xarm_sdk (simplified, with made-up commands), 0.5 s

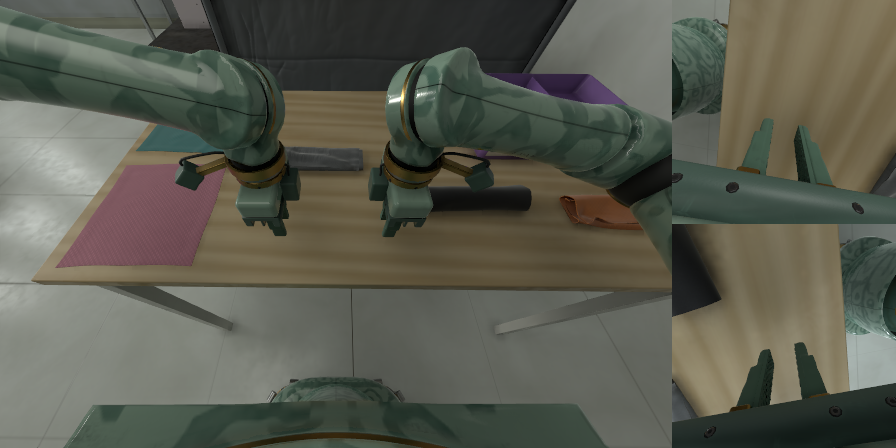R 436 -91 70, 0 2 -100, -100 1 0, 25. L 438 96 69, 1 0 -100, 100 0 1, 25. Base. Head 0 57. Camera 220 0 400, 54 0 -84, 0 -100 0
right.set_servo_cartesian([435.6, -90.7, 69.6, 180.0, 0.9, -90.8])
right.set_gripper_position(190)
left.set_servo_cartesian([438.5, 95.6, 68.6, 179.6, 0.2, 89.7])
left.set_gripper_position(192)
base.move(0.0, 0.0, 0.0)
head.move(-0.1, 57.2)

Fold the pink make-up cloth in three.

right.set_servo_cartesian([435.6, -91.0, 69.4, 180.0, 1.0, -90.8])
left.set_servo_cartesian([438.5, 95.5, 68.5, 179.6, 0.2, 89.7])
base.move(-1.9, 145.5, 0.7)
head.move(-0.3, 57.2)
